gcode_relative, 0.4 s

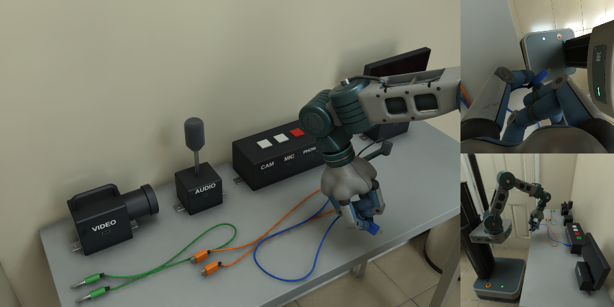R 393 -6 88, -36 -25 -90, -60 80 2, 3, tips 0 -19 160, -15 0 130, 0 3 149, 23 0 97. Base. Camera -98 526 785, 72 -34 -60, -44 -90 -2

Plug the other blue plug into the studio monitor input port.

G91 G1 X10.9 Y-34.3 Z7.2 A0.8 B0.3 C-16.2 S0.0
